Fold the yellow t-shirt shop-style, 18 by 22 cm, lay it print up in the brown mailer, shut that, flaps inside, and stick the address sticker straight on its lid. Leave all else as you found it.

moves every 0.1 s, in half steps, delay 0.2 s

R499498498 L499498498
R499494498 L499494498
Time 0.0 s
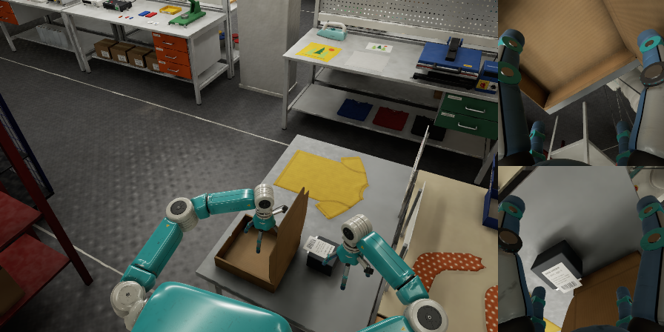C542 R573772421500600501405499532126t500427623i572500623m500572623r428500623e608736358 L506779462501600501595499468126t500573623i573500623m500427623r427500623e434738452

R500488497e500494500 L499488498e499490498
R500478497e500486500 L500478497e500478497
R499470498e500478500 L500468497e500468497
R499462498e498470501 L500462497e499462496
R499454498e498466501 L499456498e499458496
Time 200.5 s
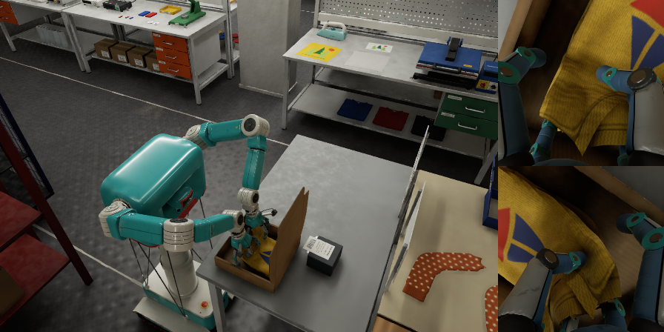C542 R488819468525596491430524567003t500498619i552500623m500515624r431500623e437728424 L502818492521597485570474433052t500530623i552500623m500464623r430500623e499719555

hold
Lm500499500
Rt500498501m500489494
Rt500483502m500509499
hold
Rt500482502m500509499
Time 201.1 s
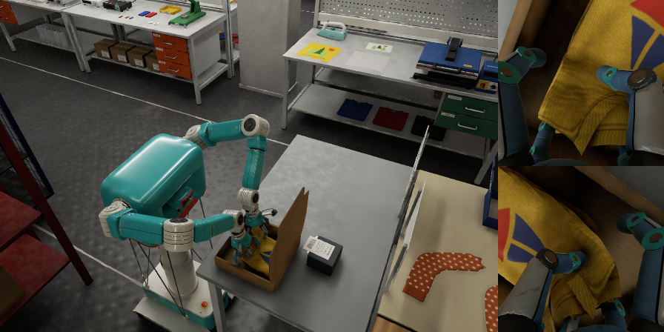C542 R488819468525596491430524567005t500496620i552500623m500514624r431500623e437728424 L502818493521597485570474433055t500530623i552500623m500461623r430500623e499719555

Rt500484502m500511500
Rm500512500
Rm500513501
Rm500512500
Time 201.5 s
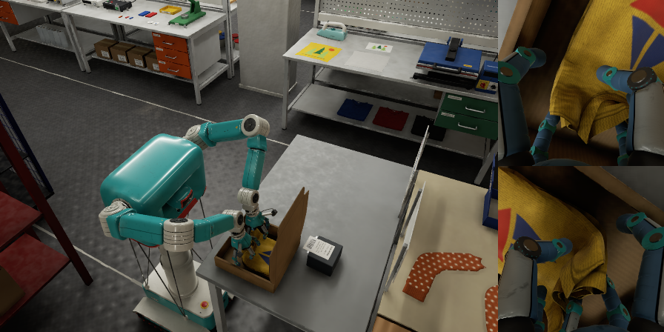C542 R488819468524597491430524567038t500474623i552500623m500525623r431500623e437728424 L502818492521597485570474433055t500530623i552500623m500461623r430500623e499719555

hold
hold
hold
Rm500501500
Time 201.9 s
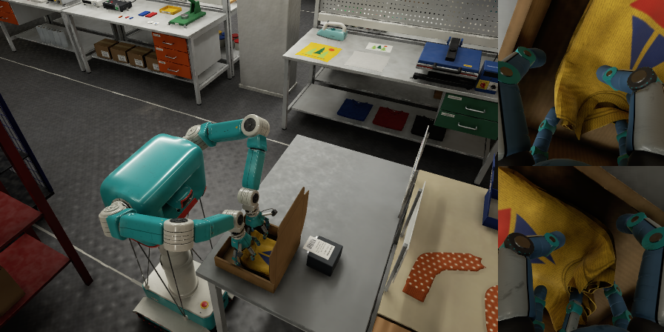C542 R488819468524597491430524567055t500470623i552500623m500538623r431500623e437728424 L502818492521597485570474433055t500530623i552500623m500461623r430500623e499719555

hold
hold
hold
hold
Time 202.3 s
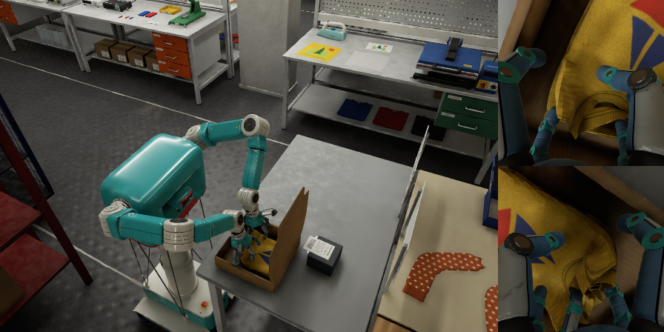C542 R488819468524597491430524567056t500470623i552500623m500539623r431500623e437728424 L502818492521597485570474433055t500530623i552500623m500461623r430500623e499719555

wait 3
R495496503501500502500 L493498504
R488496506502500504500 L488496506502500504500
R482496509503500505500e498494501 L484496508503500505500
R480496510504500507500e497494499 L481494512504500507500
R479492511505500511500 L480492513505500511500
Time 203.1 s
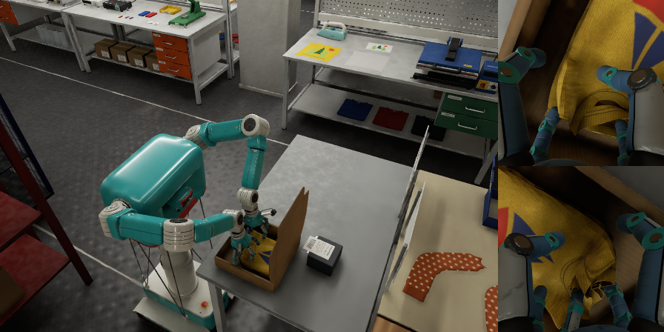C542 R487819469523597492430522567056t500470623i552500623m500539623r431500623e436728424 L500818493519597485570476433055t500530623i552500623m500461623r430500623e499719555

R479490511508500512500 L479490511506500512500
R481488512508500512500 L480488510508500512500
R482484509506500512500 L482484509508500512500
R484478508505500511500 L484478508505500511500
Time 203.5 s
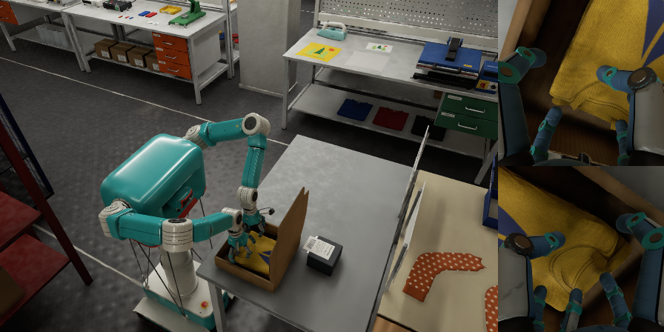C542 R482818471515599496428514568056t500470623i552500623m500539623r431500623e436728423 L496817496512599490572484432055t500530623i552500623m500461623r430500623e500719557

R486472507505500509500 L486472507503500510500
R488464504504500507500 L491464509503500505500
R491456500 L496456506502500504500
R495446494501500502500 L501446506
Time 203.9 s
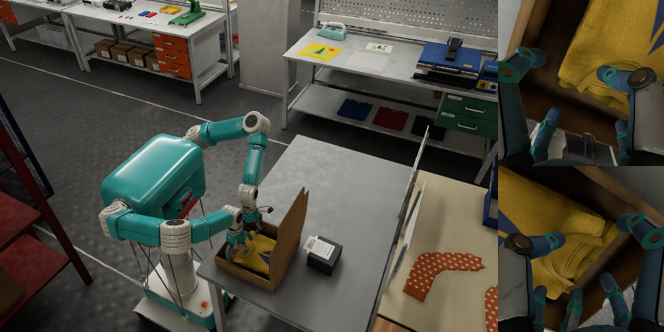C542 R479813473508600500427506569056t500470623i552500623m500539623r431500623e434726421 L493813498504600493573492432055t500530623i552500623m500461623r430500623e500717560

R498440492 L505440506
R501438488499500498500 L510438506
R501440488498500496500 L509442504499500498500e488470520
R502452490498500496500 L508452503498500496500e487474514
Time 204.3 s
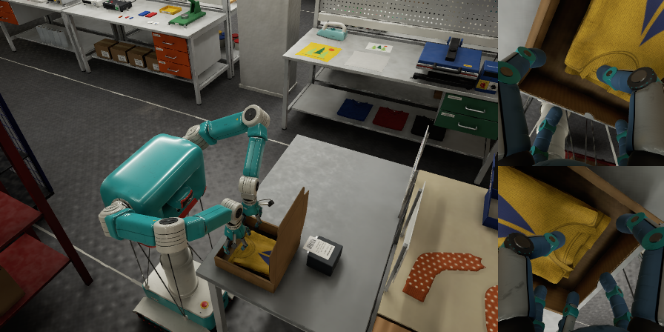C542 R479802471507600501427504569056t500470623i552500623m500539623r431500623e430720419 L493801499503600494573493432055t500530623i552500623m500461623r430500623e499712566

R502466495498500496500 L507466501497500495500
R501482497 L503482501
L501492502
hold
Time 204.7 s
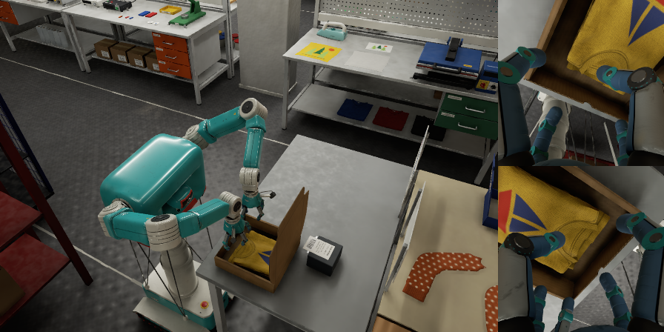C542 R479793469509600500428507569056t500470623i552500623m500539623r431500623e428717418 L495792499506600492572490432055t500530623i552500623m500461623r430500623e497708569

hold
R504480498495498494500t500488500i539500489m500502500r477500489 L505492504497504495500t500512500i540500489m500498500r477500489
R509462495489496488500i542500487r473500486 L512488510495512491500i538500491r474500486
R513448495486496482500i533500488m500502500r481500490 L515484517491516487500i535500486r481500489
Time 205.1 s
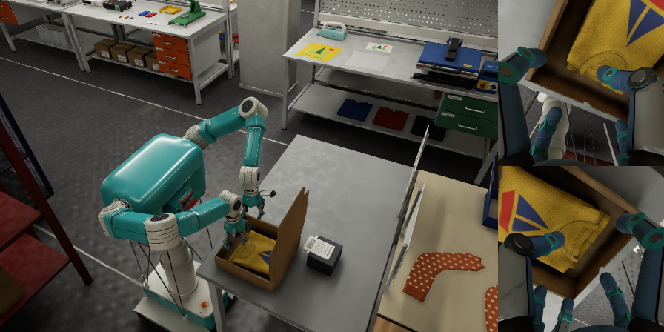C542 R480791469511599498427509568058t500468623i559500623m500540623r426500622e427716418 L496792499507599492571489431058t500532624i559500624m500460623r426500622e496708570

R517440494485494479500i516500490r492500494 L522482520490520485500r491500493
R524430490481494476500i507500495r496500496 L526478520488524481500i509500493r496500496
R528426488480494474500i504500497e478454523 L529476521487524480500i505500496r497500497
R530426489480492474500i502500498 L531476522486526480500
